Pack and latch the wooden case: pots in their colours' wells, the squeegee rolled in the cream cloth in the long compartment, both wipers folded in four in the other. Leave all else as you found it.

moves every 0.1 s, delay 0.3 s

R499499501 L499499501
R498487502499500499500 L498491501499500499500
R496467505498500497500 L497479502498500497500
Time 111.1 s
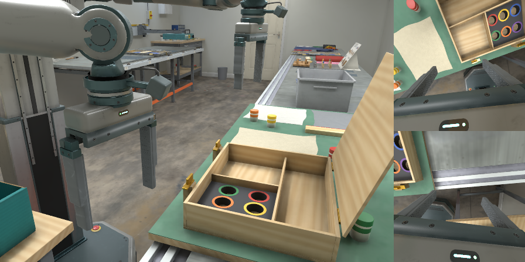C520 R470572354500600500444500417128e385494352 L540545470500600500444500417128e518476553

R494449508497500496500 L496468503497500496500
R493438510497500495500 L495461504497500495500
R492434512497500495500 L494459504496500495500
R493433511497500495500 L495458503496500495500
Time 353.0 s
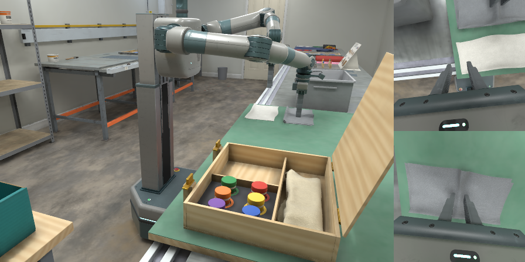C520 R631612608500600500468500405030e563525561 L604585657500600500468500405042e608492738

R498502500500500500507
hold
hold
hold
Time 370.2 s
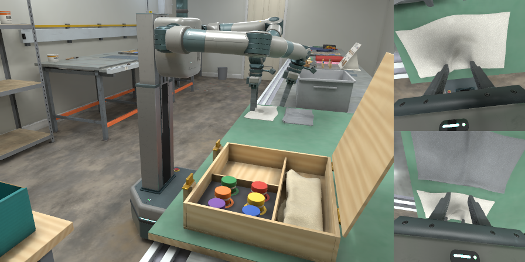C520 R612600617478597507468500405049e562521557 L578610628500600500468500405060e611507698

hold
hold
hold
L499502501500500500492
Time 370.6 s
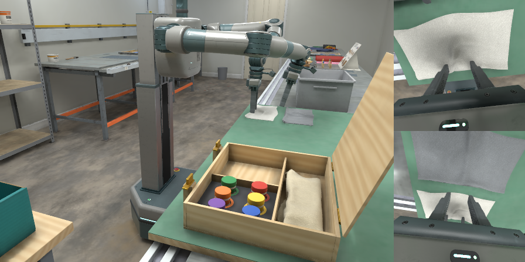C520 R612600617479597507468500405049e562520557 L578612628500600500468500405060e611509698

hold
hold
L499502500
L499502500500500500494
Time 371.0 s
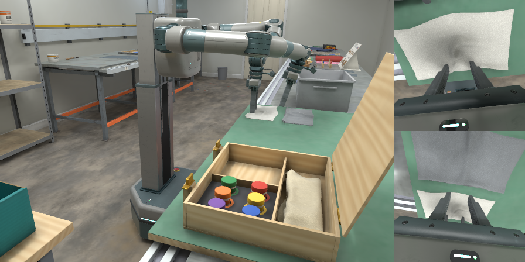C520 R612600617479597507468500405049e562521558 L578612628500600500468500405053e611509698

hold
hold
hold
L499502500499500500493
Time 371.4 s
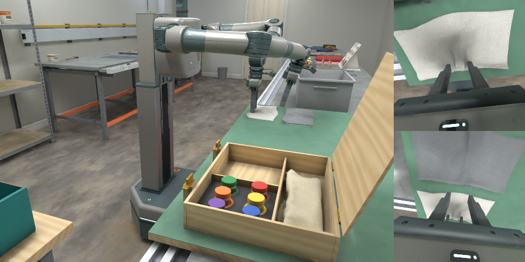C520 R612600617479597507468500405049e562521558 L578612629500600500468500405048e611509697

hold
hold
hold
L499502500500499500493
hold
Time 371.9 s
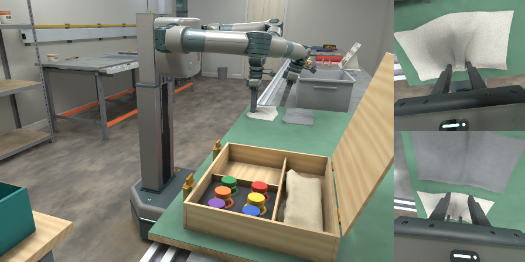C520 R612600617479597507468500405049e562521558 L578612629500600500467500405041e611509698

L498502499500500500494
hold
L498502499499500500492
hold
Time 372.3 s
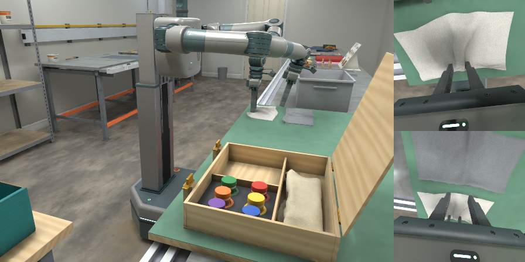C520 R612600617479597507468500405049e562521558 L578612629500600500468501405030e611509697

L498502500499500500494
hold
L498502500499500500492
hold
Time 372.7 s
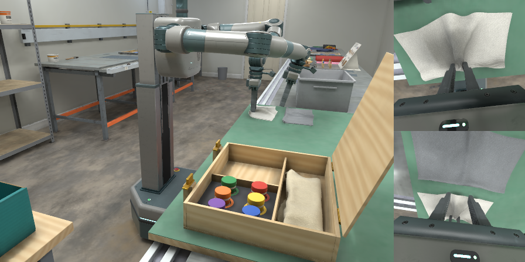C520 R612600617479597507468500405049e562521558 L578612629500600500468500405018e611509698

L498502500500500500494
hold
L499503500500500501496
hold
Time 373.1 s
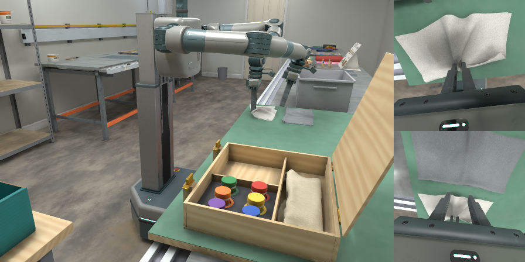C520 R612600617479597507468500405049e562521558 L578612629500600500468500405009e611509698

L498503500
hold
L498503500500500500497
hold
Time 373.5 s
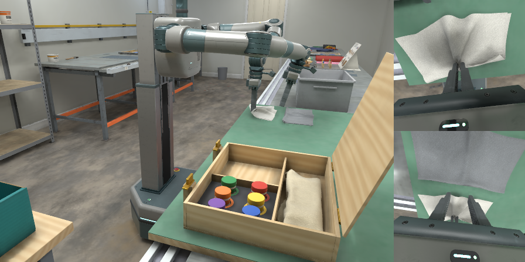C520 R612600617479597507468500405049e562521558 L578612629500600500468500405008e611509698

hold
L498501501499500500500
L497498501499500499500
L495496502
L493493502499500498497
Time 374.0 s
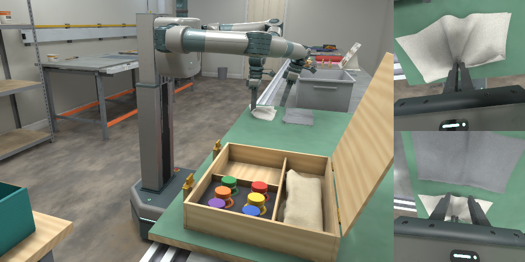C520 R612600617479597507468500405049e562521558 L578612629500600500468500405008e611509697

L491491503499500498500
L490490504499500497500
L489491505499500497500
L488492505499500497500
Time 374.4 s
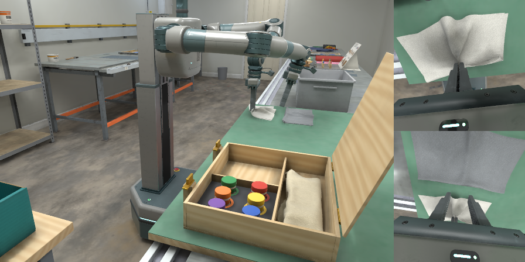C520 R612600617479597507468500405049e562520557 L576610629502600499468500405003e611507697

L488493505
L489494505499500498500e498494497
L490496504
L492497503
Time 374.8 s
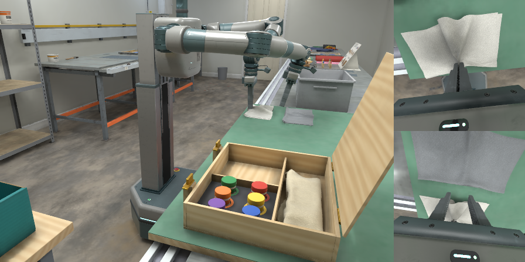C520 R612600617479597507468500405049e562520557 L573608630505600498468500405003e611505697

L495498502500499499500
hold
hold
hold
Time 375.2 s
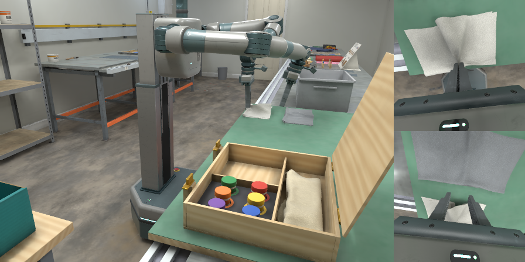C520 R612600617479597507468500405049e562521557 L571607631506600498468500405003e610504696

hold
R495499502500500500507
R492499504500499500523
R487500507500498501500
R483501510500497501518
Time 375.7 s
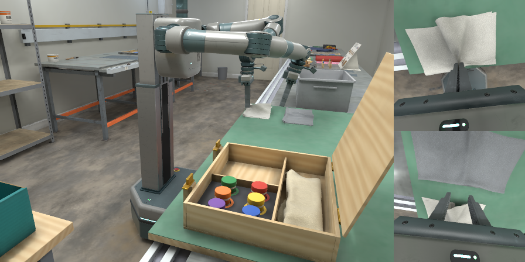C520 R612600617479597507468500405053e562521557 L570607632507600498468500405003e610504696

R480503512501497502500
R477505513501497502500
R477507513501497502500
R477509512500497502500
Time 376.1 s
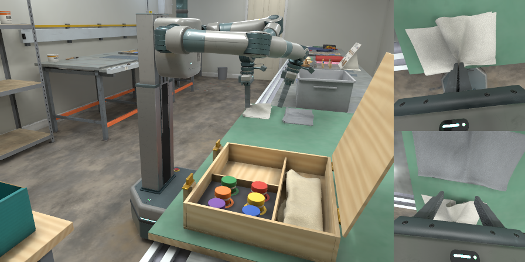C520 R608600619478597507470500405090e561521557 L570607632507600498468500405003e610504696

R479512511
R481515510500498501503e500509501
R484517508e500510501
R488517506e500508501
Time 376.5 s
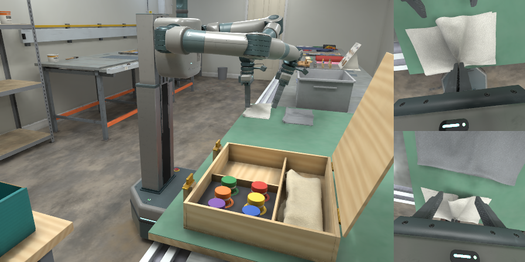C520 R601602622476597507473500404090e561523556 L570607631507600498468500405003e610504696

R491515504e500509501
R495512502
hold
R498504501
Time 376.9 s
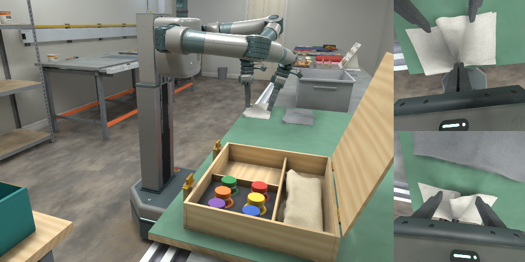C520 R597608625475597506474500403093e561525556 L570607632507600498468500405003e610504696

hold
hold
hold
R499499500500500500492
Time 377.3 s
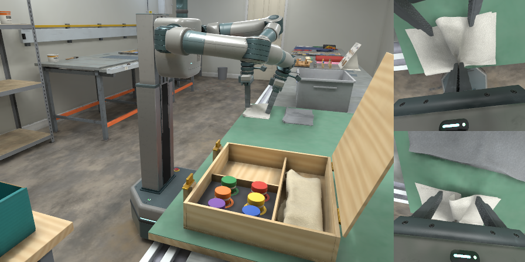C520 R596610625475597507474500403093e561526556 L570607631507600498468500405003e610504696

hold
R499499500500500500497
hold
R499499500500500500492
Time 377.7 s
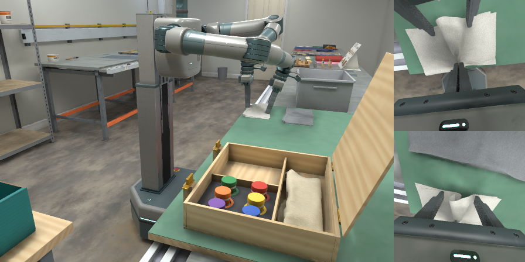C520 R596610625475597507474500403085e561527556 L570607632507600498468500405003e610504696

hold
R499499501500500500492
hold
R499499501500500500496
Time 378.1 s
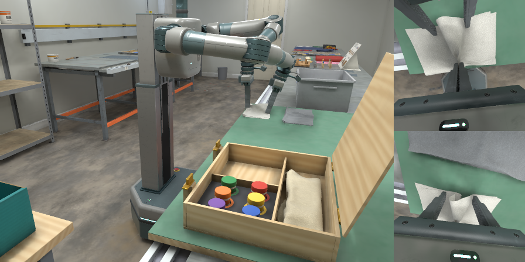C520 R596610625475596507474500403074e561527556 L570607632507600498468500405003e610504696

hold
R499499500500500500492
hold
R498499500500500499492
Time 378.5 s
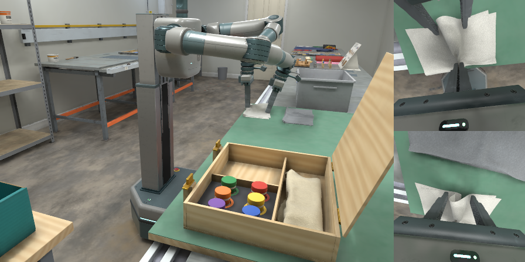C520 R596610625475596507474500403062e561527556 L570607632507600498468500405003e610504696

hold
R498499500500500500497
R499499500500500500500
R499499500500500500492
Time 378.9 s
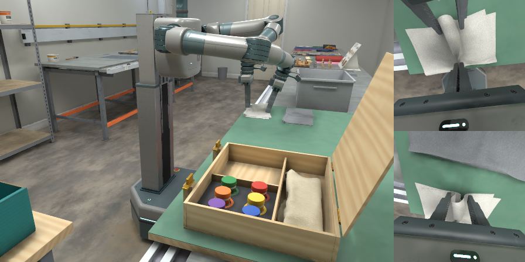C520 R596610625475597507474500403046e561526556 L570607632507600498468500405003e610504696

hold
hold
hold
R499499501
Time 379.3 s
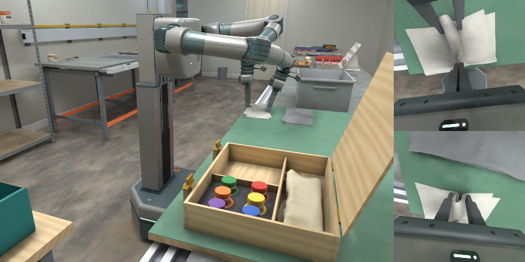C520 R596610625475597507474500403035e561526556 L570607632507600498468500405003e610504696

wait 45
R499500500500500500492
hold
R499499500500500500495
R499499500500500500490
hold
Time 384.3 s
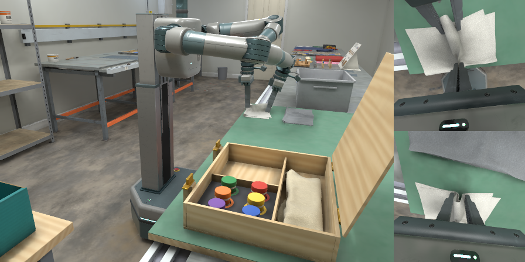C520 R596610625475597507474500403027e561527556 L570607632507600498468500405003e610504696

hold
R499499500500500500492
hold
R498499501500500500495
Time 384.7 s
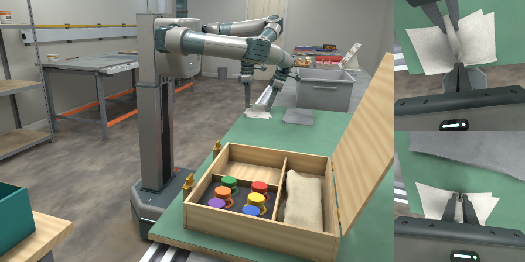C520 R596610625475597507474500403017e561527556 L570607632507600498468500405003e610504696

hold
hold
hold
R499499500500500500496
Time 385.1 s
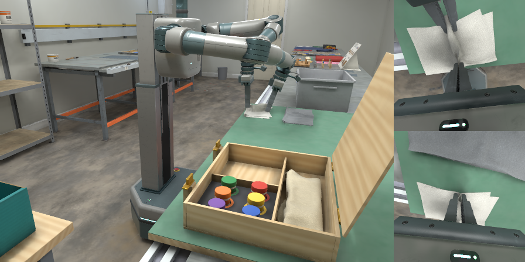C520 R596610625475597507474500403010e561527556 L570607632507600498468500405003e610504696

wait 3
R499495500500501499500 L499496500499501499500
R500490500499501498500 L500491500499501498500
R500484499499502497500 L500486501499502497500
R501479499499502496500 L501482501499502497500
R501476498499502496500 L501480501499502496500
R501475499499502496500 L502480500499502496500
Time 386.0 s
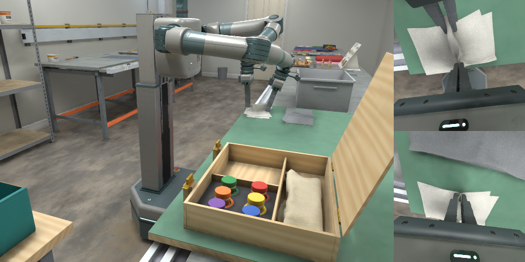C520 R596609625476597507474500403010e560525555 L571606631508600497467500405003e610502696

R501477499499502497500 L502481500499502496500
R501481499499502497500 L501484501500502497500
R500487500 L500489501
hold
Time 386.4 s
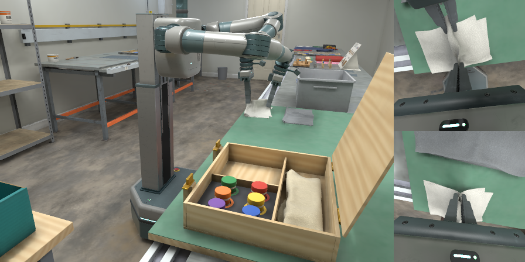C520 R596601625481598506471500404010e560520553 L571599632512599496465500406003e609497696

hold
hold
R499499500
hold
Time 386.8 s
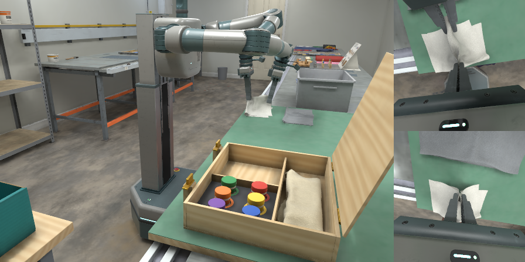C520 R596598625482598506470500405010e559518553 L572597632513599496464501407003e609495696

hold
hold
R500494500 L499495500
R500489500 L500490500499500499500
R501483499500501499500 L501483500499501499500
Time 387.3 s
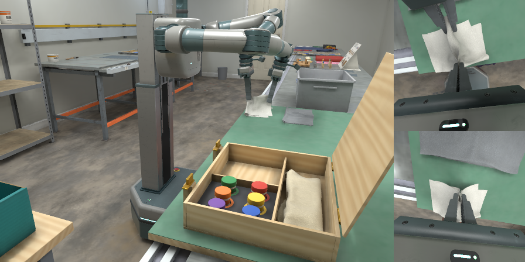C520 R596598625482598506470500405010e559518553 L572597632513599496464501407003e609495696

R501479498 L501479500e497484506
R501475497 L502475498
R502471496500501500500 L503472497500501500500
R504468495500502500500 L504469495
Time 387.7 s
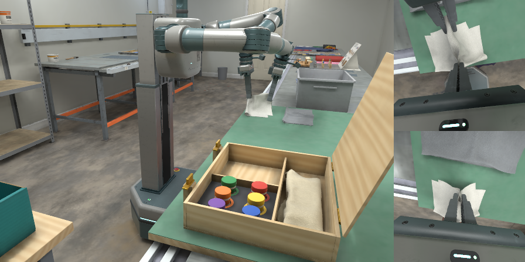C520 R597594624483598506470500405010e559516552 L572593632514599495463500407003e608492698

R506466494 L506466495500502499500
R507464492500502499500 L507465494
R508463491 L509463492500502499500
R510463488500502499500e497478499 L510464490e493479507
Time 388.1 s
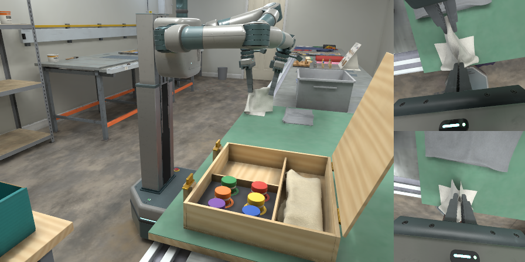C520 R598585623483598506468500405010e558511552 L573584630514599495462500407003e607486700

R511463487 L512463488500502499500
R513463485 L513464487
R513464484499502500500 L514465485
R514467484 L514467485500502500500
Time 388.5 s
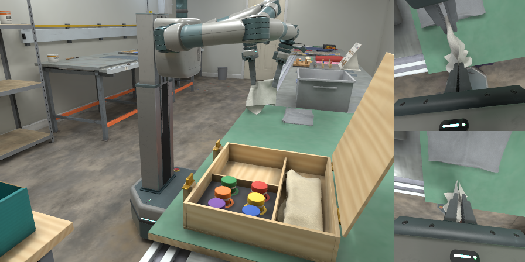C520 R601574619484598506467501406010e557504551 L577573628515599495461501408003e604479702

R514469484 L514469485
R513472485500501499500 L513472485
R512475485500501499500 L513475486
R511478487500501499500 L511479488499501499500
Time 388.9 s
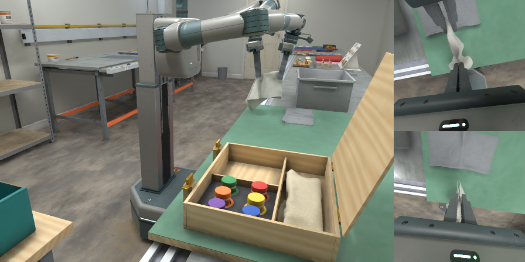C520 R606564614484598506465500406010e556499551 L581563623515599494459501409003e603475703

R509482488 L510482490
R506488493500501500500 L506488494
L503493497
R500497499
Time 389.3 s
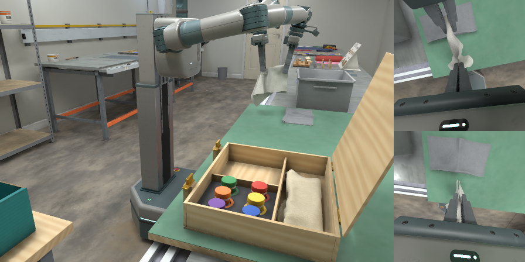C520 R610557610485599507464501407010e555496551 L585556619515599494458501409003e602473702

hold
hold
hold
hold
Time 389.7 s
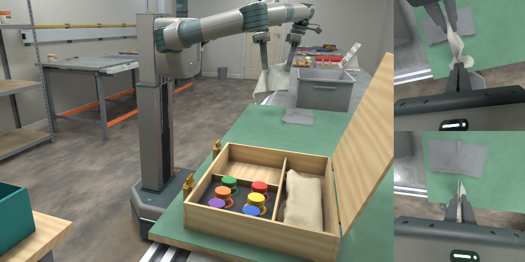C520 R611556609484599507464501407010e555495551 L586555618515599493458501409003e601472702

hold
hold
hold
hold
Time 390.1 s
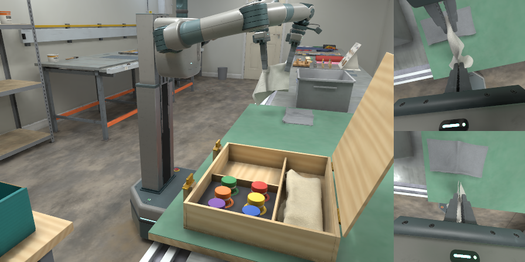C520 R611556609484599507464501407010e555495551 L587555618515599493458501409003e601472702

hold
hold
hold
hold
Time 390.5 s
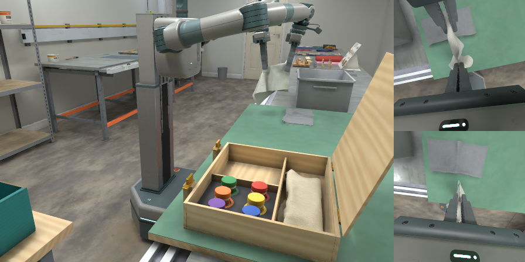C520 R611556609484599507464501407010e555495551 L586555618515599493458501409003e601472702

hold
hold
hold
hold
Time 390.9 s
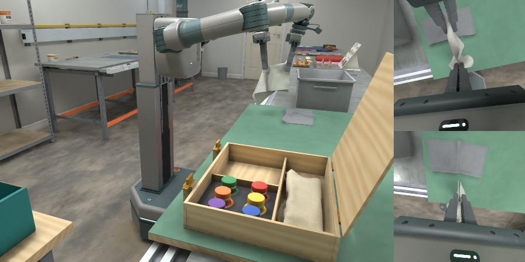C520 R611556609484599507464501407010e555495551 L586555618515599493458500409003e601472702

hold
B500496500
B500488500
B500478500
L498499497501500500500 B501469500
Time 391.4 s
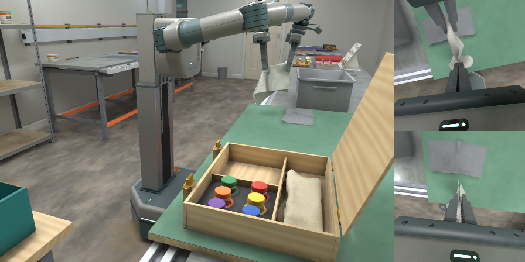C520 R611556609484599506464500407010e555495551 L586555618515599493458500409003e601472701

B501460500
B501452500
B501445500
B501440500
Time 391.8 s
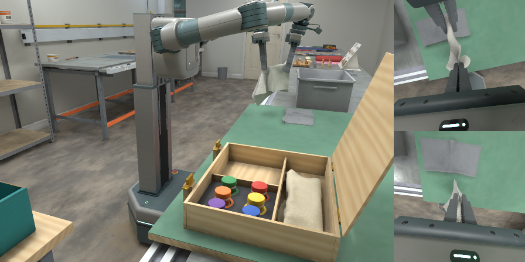C520 R607555597484599506464500407010e551495539 L583554606515599493458500409003e597472690

B501435500
L498499499 B502432500
B502430500
B502429500
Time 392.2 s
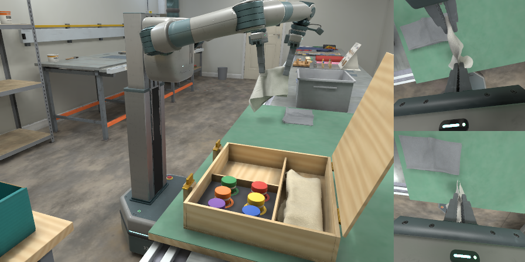C520 R599556574484599506464500407010e543495516 L575554583515599494458501409003e589472666

B501429500
B501431500
B501434499
B501438499
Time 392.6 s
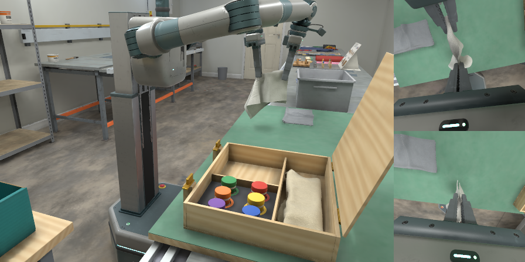C520 R589556545484599507464501407010e534495487 L565555554515599494458501409003e580472638

B501443500
B501450500
B501458500
B501466500
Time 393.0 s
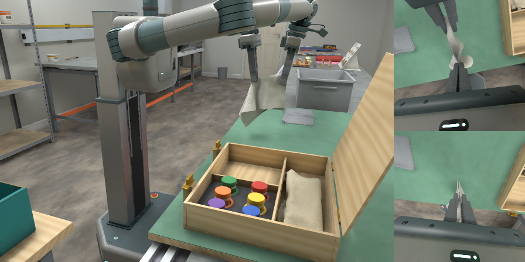C520 R580556519485599507463501407010e525495462 L556554528515599494458501409003e571472612

B501475500
B500484500
R500499502
hold
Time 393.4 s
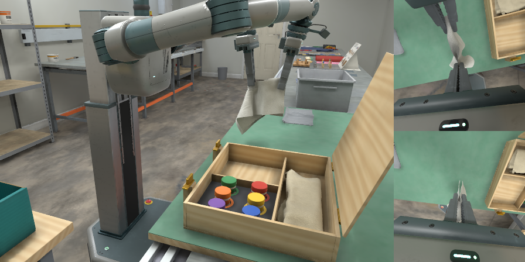C520 R575556505485599507463501407010e520495448 L551554514515599494458501409003e566472598

hold
hold
hold
hold
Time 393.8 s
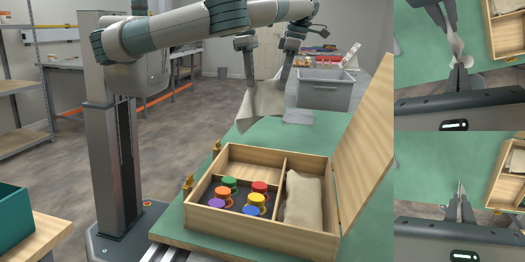C520 R575555504484599507463500407010e519495446 L551554513515599494458501409003e566472597

hold
hold
hold
hold
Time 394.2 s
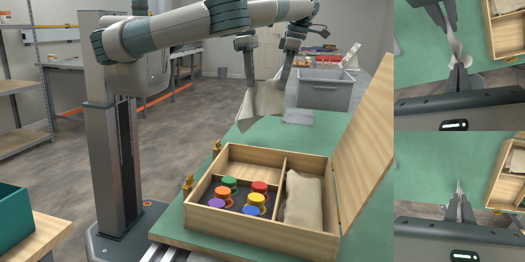C520 R575556504484599507463501407010e519495446 L551555513515599494458501409003e566472596

hold
hold
hold
hold
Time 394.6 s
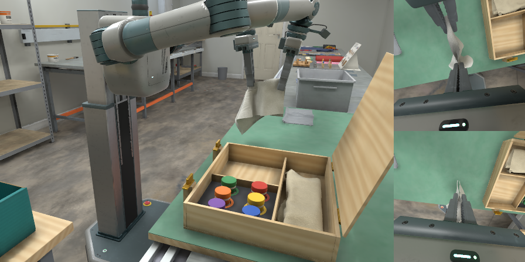C520 R575556504484599507463500407010e519495446 L551554513515599494458501409003e566472596

hold
hold
hold
hold
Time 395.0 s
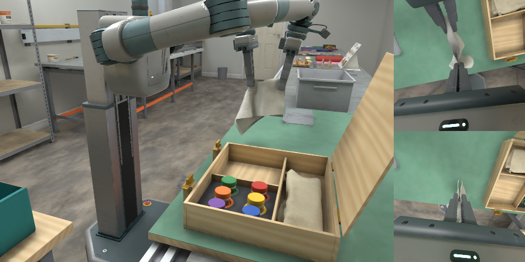C520 R575556504484599507463501407010e519495446 L551554513515599494458501409003e566472596

hold
hold
hold
hold
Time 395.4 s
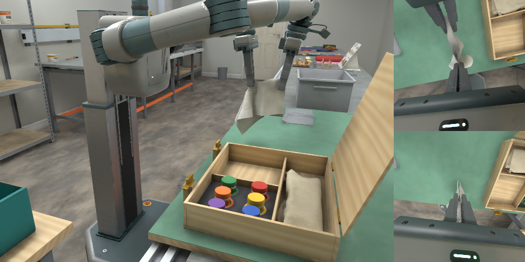C520 R575556504484599507463501407010e519495446 L551554513515599494458501409003e566472596

hold
hold
hold
hold
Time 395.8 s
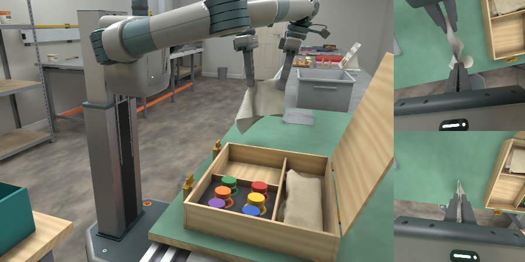C520 R575556504484599507463501407010e519495446 L551554513515599494458501409003e566472596

hold
hold
hold
hold
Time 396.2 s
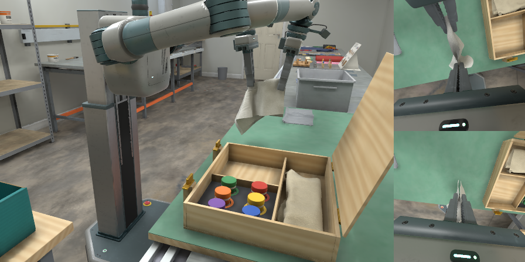C520 R575556504484599507463501407010e519495446 L551554513515599494458501409003e566472596

hold
hold
hold
hold
